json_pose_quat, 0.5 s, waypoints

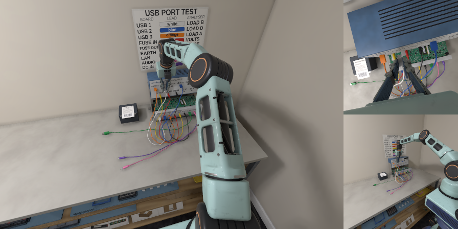R 767 -31 1073, 31 0 -95, 0 -100 0, 15. Base. Camera 1 115 1555, 72 -18 -67, -24 -97 0
{"arm": {"position": [0.767, -0.031, 1.073], "rotation": [0.001, -0.988, -0.001, -0.156], "gripper": 0.015}, "base": [0.000, 0.000, 0.000]}

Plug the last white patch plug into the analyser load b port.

{"arm": {"position": [0.775, -0.031, 1.073], "rotation": [0.001, -0.988, -0.002, -0.157], "gripper": 0.000}}
